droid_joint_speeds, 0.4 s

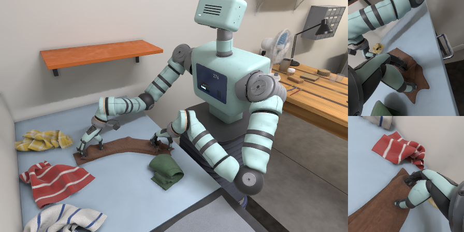R joints 50 15 -17 86 43 -104 61, 619 -126 816, -4 0 -100, 100 1 -4, 54, tips 12 9 104, 18 77 104, 3 75 104. L joints 46 36 -54 131 62 -91 55, 361 3 816, 1 -3 -100, -55 83 -3, 46, tips 12 -11 104, 18 -69 105, 3 -70 105. Torso joints 190. Base. Camera 727 594 1414, -49 -69 -53, -83 56 3

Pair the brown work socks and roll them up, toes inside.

[0.08, 0.01, 0.03, 0.02, 0.09, -0.13, 0.05, 0.29, 0.000, 0.006, 0.000, -0.003, -0.009, 0.003, 0.000, 0.000, 0.003, 0.10, 0.04, 0.05, 0.10, 0.16, -0.12, 0.13, 0.32, 0.000, 0.000, 0.000, 0.000, -0.003, 0.000, 0.000, 0.005, 0.000, 0.002, 0.000, 0.000, 0.000]
